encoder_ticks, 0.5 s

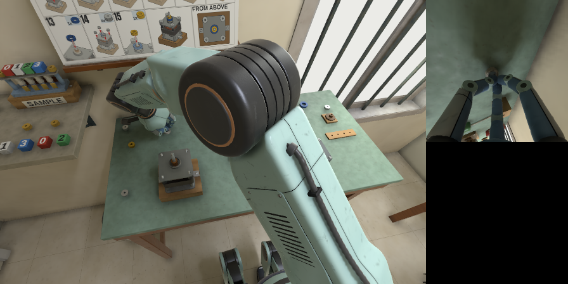R joints -35 33 82 -37 51 86, 541 269 30, 34 -21 -91, 79 -46 40, 0, tips 0 -7 147, 6 4 147, -7 4 148. Torso joints 150. Base. Camera 54 196 571, 57 -12 -81, -20 -98 0
1653,2428,2979,1626,2629,3032,0,0,-7,147,6,4,147,-7,4,148,150,0,0,2048

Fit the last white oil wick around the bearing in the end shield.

1654,2437,2987,1617,2614,3046,0,0,-3,145,2,2,145,-1,2,145,150,0,0,2048
